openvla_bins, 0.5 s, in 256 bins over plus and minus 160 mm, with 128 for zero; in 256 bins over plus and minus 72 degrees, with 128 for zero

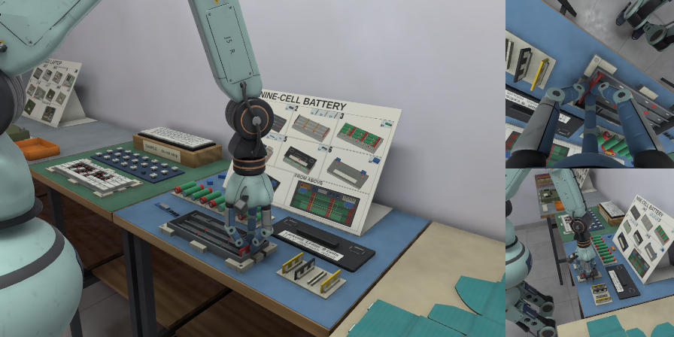R -6 146 781, 0 95 31, -78 -19 59, 1, tips 0 -9 147, 5 6 147, -7 5 147. Base. Camera 442, 2 -94 -34

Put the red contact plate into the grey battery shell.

128 129 128 128 128 128 0 128 121 132 135 133 133 124 134 131 128 128 128
